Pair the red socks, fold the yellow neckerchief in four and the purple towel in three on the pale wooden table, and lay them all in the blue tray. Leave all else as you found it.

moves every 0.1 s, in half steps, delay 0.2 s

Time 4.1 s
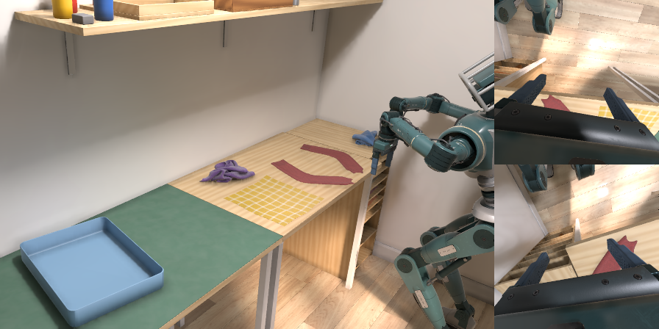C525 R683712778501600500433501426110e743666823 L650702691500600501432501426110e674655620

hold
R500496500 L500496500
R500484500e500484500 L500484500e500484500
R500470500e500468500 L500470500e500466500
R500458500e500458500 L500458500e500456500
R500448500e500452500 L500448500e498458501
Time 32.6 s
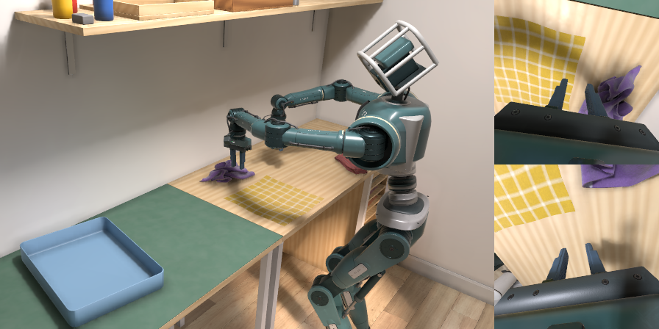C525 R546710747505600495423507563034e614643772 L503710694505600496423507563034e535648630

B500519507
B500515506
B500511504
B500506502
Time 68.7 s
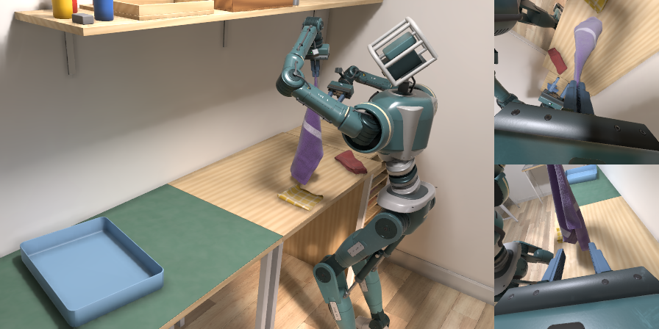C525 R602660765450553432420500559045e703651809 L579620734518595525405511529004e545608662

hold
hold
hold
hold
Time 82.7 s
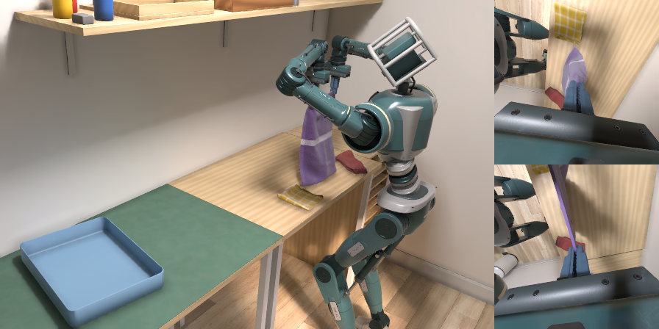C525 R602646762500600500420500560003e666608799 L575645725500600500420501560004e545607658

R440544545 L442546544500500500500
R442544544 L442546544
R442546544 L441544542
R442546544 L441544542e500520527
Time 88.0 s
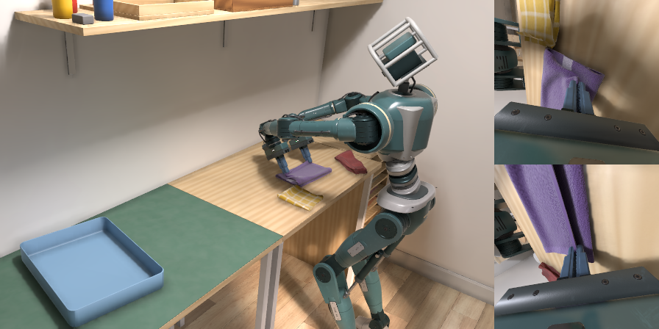C525 R589733770543582463438557554003e636661789 L559733736543582462438558554004e550661688

R499500503
hold
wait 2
R504496498500500500517 L501498497500500500516
R504494498 L501496497501500502500
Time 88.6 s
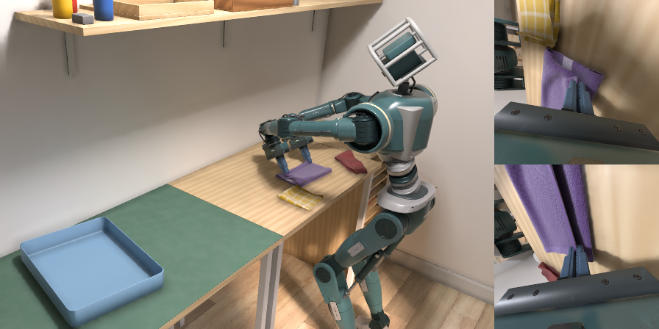C525 R589733770543582463438557554003e636661789 L559732736543582462438558554004e550661688

R489490510505500506500 L489492510506500508500
R473488522511500513500 L476490523511500513500
R468482527515500517500 L469484528515500517500
R472474525517500521500 L470474526519500520500
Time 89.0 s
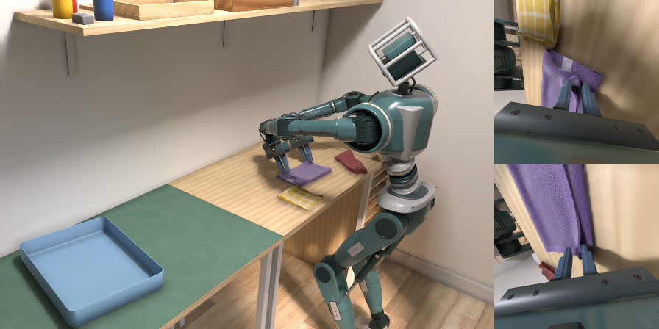C525 R588732771542584464437555555020e636660790 L558732736541584464437555555020e549660687

R487452520521502525500 L480450510521496525500e465444457
R503430510526502530530 L493430495524490531524e455428431
R529438513520506523500e567440550 L502440468518474527500e457438416
R553466521511510513500e570460543 L504468440508454516500
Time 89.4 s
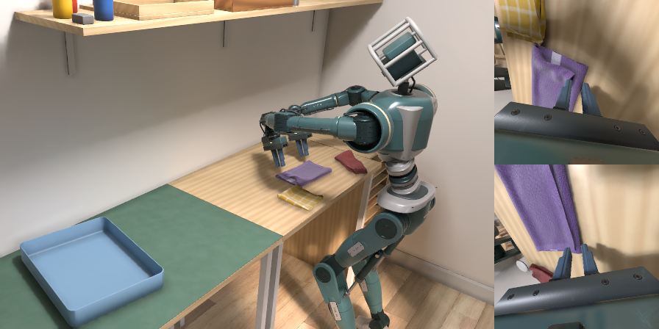C525 R583726776528593476430537561020e640652795 L552725741528593476429537560020e545652682

R562486527504512505500 L504486427502442508500
R565492528504512503500 L507490423501440506500
R566492530504512503500 L507490423501440506500
R565490528503512501500 L508492420500440504500
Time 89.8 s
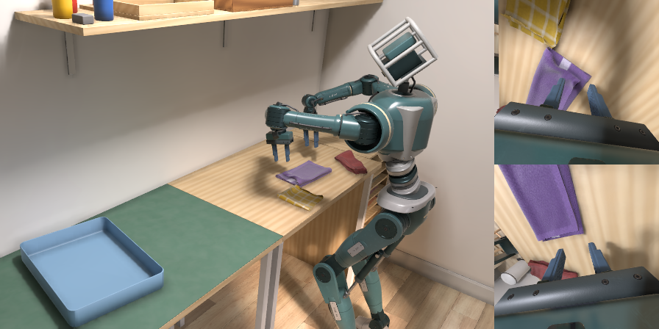C525 R592716781515598485431521569049e656642804 L553716730518598491409520537044e537642662

R566490530503514501500 L510492417498438505500
R566490530504514503500 L513490413498438505500e509486400
R566490530504512503500 L515490412498440505500e517490403
R565490528504512503500 L517492412496440506500e523498402
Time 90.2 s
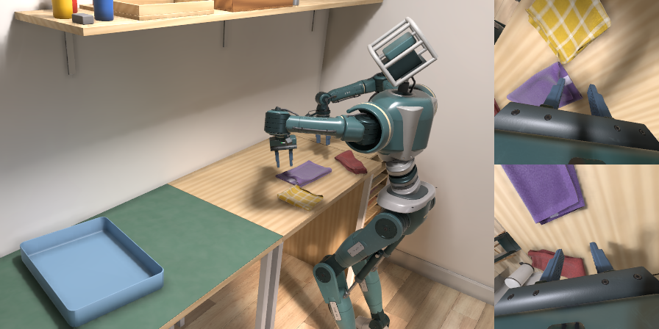C525 R607714787511598487438517576050e672640810 L555714712516599501402516492044e535640640

R566492530504512503500 L519492408495440507500e530502403
R563490529504512503500 L521490407496440506500e540502400
R557492525504512500500 L519492415495446504500e544510412
R546494522504510500500 L515494430495456504500
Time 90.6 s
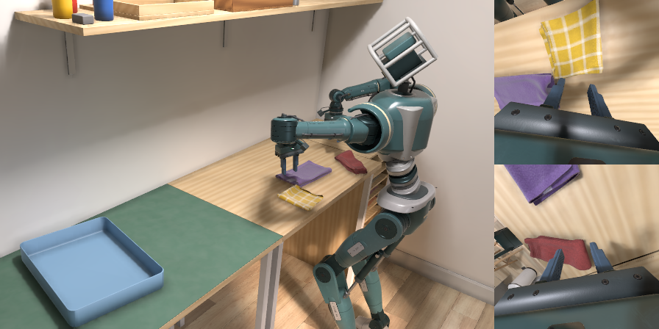C525 R622712794507599488445514582050e690639811 L559712692510599505415511449044e540639618

R536496518503506501500 L512496447497466504500
R526496512501504502500 L508496462498478501500
R514498506500502500500 L503498479498488501500
L501500493
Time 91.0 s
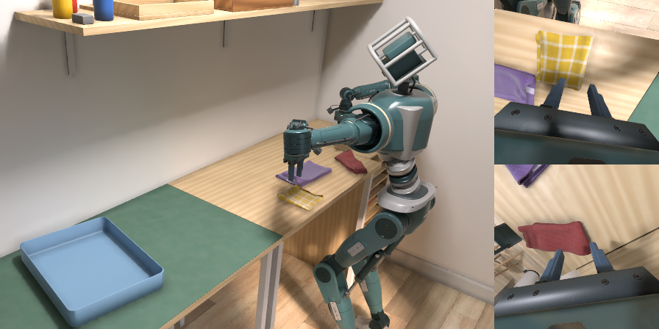C525 R632711799505599491451510587050e703639809 L563710677505600506437508423044e550641600

hold
hold
R500536500 L500538500
R498572501 L498574501
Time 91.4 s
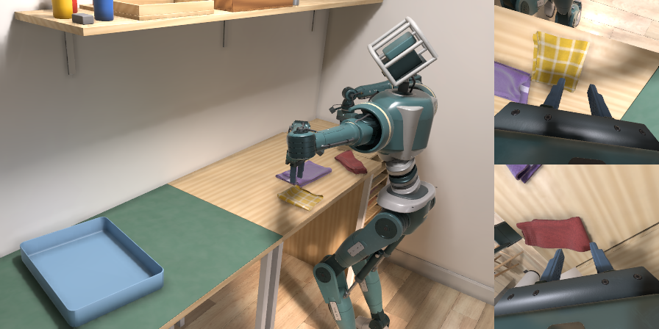C525 R634710800505599491452510587050e705639809 L563710674504600506441507419044e552642597

R496580502 L498582501
R496570502 L498574501
R500554500e486514503 L500556500
R501540502e487508502 L500540500
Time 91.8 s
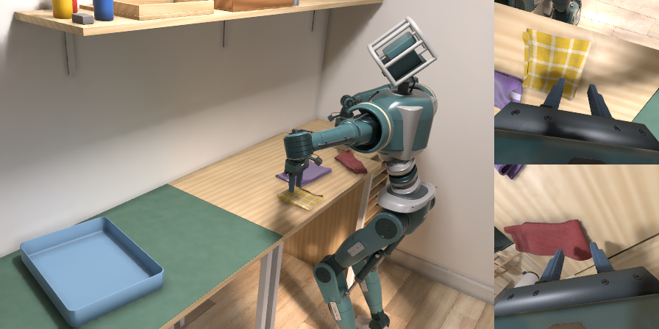C525 R634722800505599491452511587050e702643809 L563722674504600506441507419044e550644600

R501532502e487506502 L500532500
R500532500 L500532500e491504513
R499530498 L500532500e489502519
R500528500 L499528503
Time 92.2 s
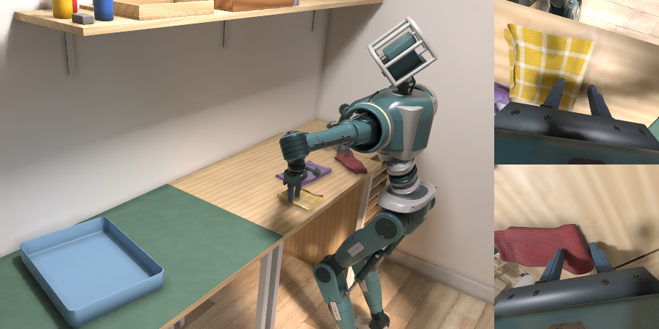C525 R634733800505599491452511587050e699645810 L563733674504600506441507419044e547647604

R504518494 L503516505
R507508488500500500460 L507508510500500500460
R509508482500500500460 L510508515502500499460
R511508481500500500460 L513508518502500499460
